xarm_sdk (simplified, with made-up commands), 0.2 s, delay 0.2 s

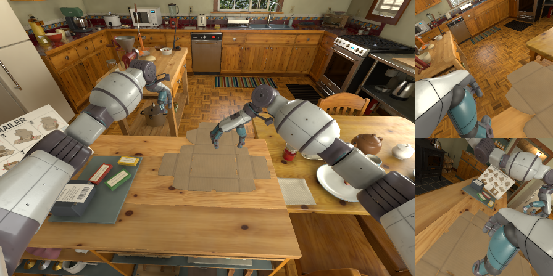R 686 6 164, -1 2 -100, -12 99 2, 80, tips 22 8 153, 30 108 155, 6 108 154. L 883 345 184, -20 -14 -97, -98 -6 21, 34, tips 23 -21 138, 24 -95 140, 8 -54 93. Base. Head 9 41. Camera 123 13 688, 74 11 -66, 15 -99 0
right.set_servo_cartesian([685.5, 5.8, 163.6, 179.0, -0.3, -173.2])
right.set_gripper_position(570)
right.move_thumb(21.5, 8.0, 153.2)
right.move_index(29.6, 108.0, 154.9)
right.move_middle(6.0, 108.4, 154.5)
left.set_servo_cartesian([883.4, 344.6, 184.2, 168.0, -7.3, -85.1])
left.set_gripper_position(242)
left.move_thumb(23.0, -20.7, 138.4)
left.move_index(23.5, -95.4, 139.6)
left.move_middle(8.3, -54.4, 93.4)
base.move(0.0, 0.0, 0.0)
head.move(8.7, 41.2)

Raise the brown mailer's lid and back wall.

right.set_servo_cartesian([687.7, 13.1, 145.8, 179.0, -0.2, -173.7])
right.set_gripper_position(572)
right.move_thumb(21.7, 8.0, 153.2)
right.move_index(29.7, 107.8, 154.9)
right.move_middle(5.9, 108.0, 154.4)
left.set_servo_cartesian([932.4, 260.3, 144.7, 168.5, -1.6, -96.5])
left.set_gripper_position(243)
left.move_thumb(23.0, -20.4, 138.4)
left.move_middle(8.5, -54.6, 93.6)
base.move(-0.1, -0.2, 0.0)
